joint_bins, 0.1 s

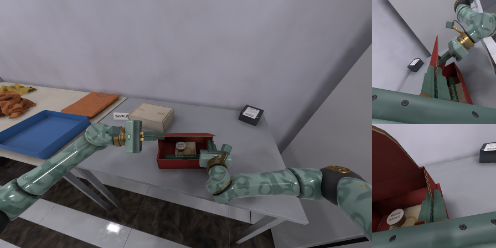R joints 65 33 -98 118 9 -109 136, 532 -111 124, 98 -2 -20, -3 -100 -4, 2. L joints 43 46 -40 105 -68 54 49, 487 89 218, 13 -98 -12, -67 0 -74, 2. Torso joints 302. Base. Head 0 40. Camera 165 0 547, 76 0 -65, 0 -100 0

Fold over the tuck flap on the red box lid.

130 129 126 128 127 130 126 42 128 128 128 128 128 128 126 0 128 128 128 128 128 128
